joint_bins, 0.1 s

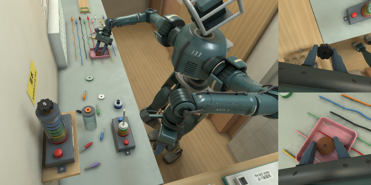R joints 122 116 -126 103 -81 57 -41, 362 -522 22, 56 26 -79, 42 -91 0, 46. L joints 137 47 -127 84 112 -84 159, 525 326 256, 19 4 -98, -74 -65 -17, 35. Torso joints 364. Base. Camera 788 509 856, -42 -52 -74, -84 54 9

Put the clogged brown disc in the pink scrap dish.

128 128 128 128 128 128 128 140 128 128 128 128 128 128 128 0 128 128 128 128
